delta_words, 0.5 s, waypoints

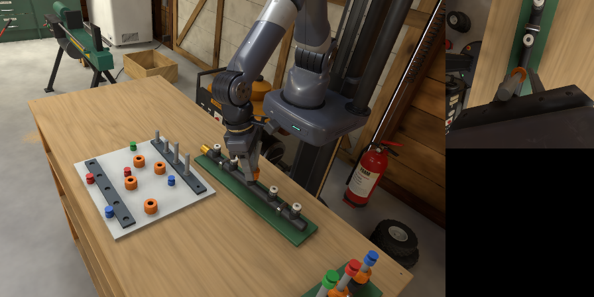R 122 502 584, 33 94 -9, -30 1 -95, 37. Base. Camera 577, 6 60 80, 100 -10 0

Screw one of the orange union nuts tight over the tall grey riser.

R right 2 near 6 ccw 64 B500500500
